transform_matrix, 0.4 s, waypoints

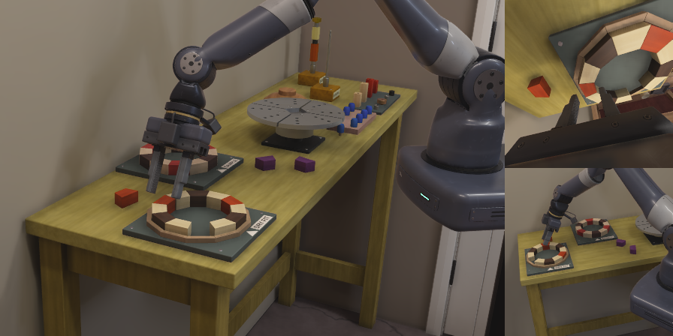R 676 75 55, 27 37 -89, -81 59 -1, 40. Base. Camera 807 1270 552, -22 -91 -35, -98 22 5
matrix: -0.518 -0.810 0.274 0.676 -0.722 0.586 0.368 0.075 -0.459 -0.007 -0.888 0.055; gripper: 0.040
base: 0.000 0.000 0.000

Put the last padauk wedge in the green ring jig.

matrix: -0.579 -0.742 0.338 0.711 -0.647 0.670 0.364 0.030 -0.497 -0.008 -0.868 0.064
